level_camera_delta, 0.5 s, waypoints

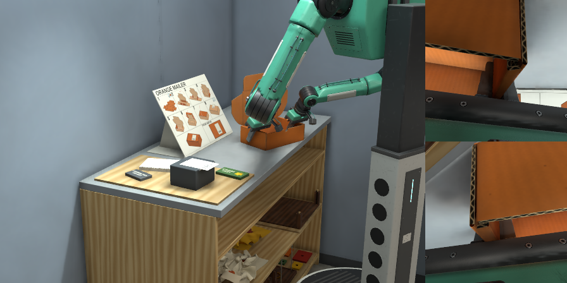R 344 706 2421, -32 86 39, -77 0 -64, 9. L 160 697 2282, -33 85 41, -78 0 -63, 9. Base. Camera 730, 0 30 95, 100 0 0

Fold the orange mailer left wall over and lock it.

R500502500502499502497 L500517500500500500498 B500500500
